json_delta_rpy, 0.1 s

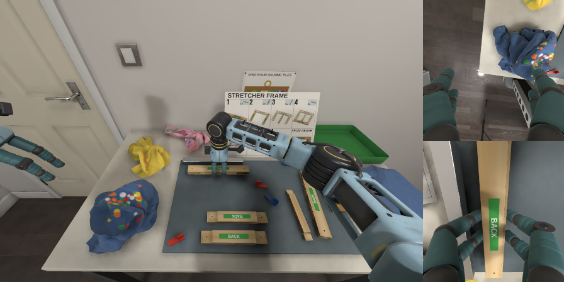R 531 -96 846, 0 -1 -100, -99 14 0, 28, tips 19 -21 130, 19 23 131, -19 23 131, -19 -21 130. L 399 373 1082, 0 0 -100, 0 -100 0, 112, tips 19 66 131, 19 -66 131, -19 -66 131, -19 66 131. Base. Camera 137 -10 1357, 74 -11 -66, -14 -99 0

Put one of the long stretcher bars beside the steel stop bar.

{"right": {"position": {"x": 0.1, "y": 2.1, "z": -6.9}, "grip": 0.12}}
